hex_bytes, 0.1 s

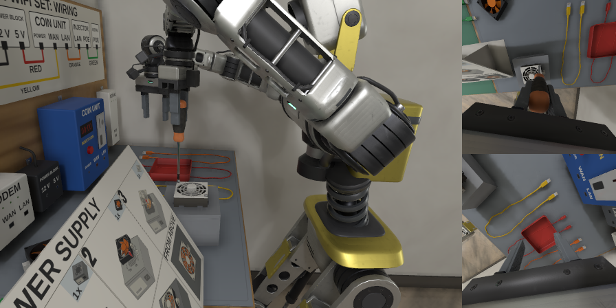R -227 213 914, 0 100 0, -94 0 33, 59. L -114 162 683, 0 100 -1, 28 1 96, 29. Base. Camera 447, 2 34 94, 100 -6 0

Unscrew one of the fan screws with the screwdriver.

80080080080080080075A800800800804807A85FFA800800800
